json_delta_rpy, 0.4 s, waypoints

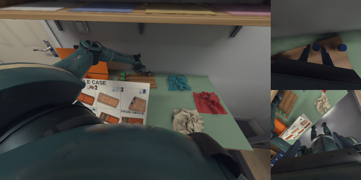R 287 24 602, 0 0 -100, 0 -100 0, 110. L 650 382 51, 52 11 -85, 17 -99 -2, 37. Base. Head 35 50. Camera 92 44 573, 53 37 -77, 58 -82 0

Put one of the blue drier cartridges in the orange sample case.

{"right": {"position": {"x": -0.3, "y": 0.0, "z": 0.1}}, "left": {"position": {"x": -0.2, "y": 0.6, "z": 0.1}, "rotation": {"roll": 0.2, "pitch": -0.2, "yaw": 0.0}, "grip": 0.28}, "base": {"forward": -0.1, "left": 0.0, "turn_left": 0.0}, "head": {"pan": -0.2, "tilt": 0.0}}
